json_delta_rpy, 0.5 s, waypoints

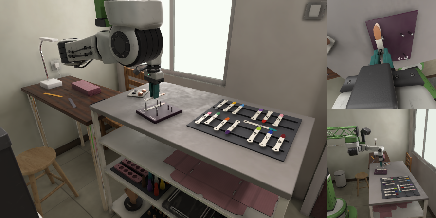R 648 215 932, 0 0 -100, -19 -98 0, 15. Base. Camera -81 -412 1321, 71 56 -44, 61 -79 -1

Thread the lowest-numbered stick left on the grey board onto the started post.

{"arm": {"position": {"x": 0.7, "y": 1.6, "z": -6.3}, "rotation": {"roll": 0.1, "pitch": 0.0, "yaw": 0.1}, "grip": 0.10}, "base": {"forward": -0.1, "left": 0.0, "turn_left": 0.0}}
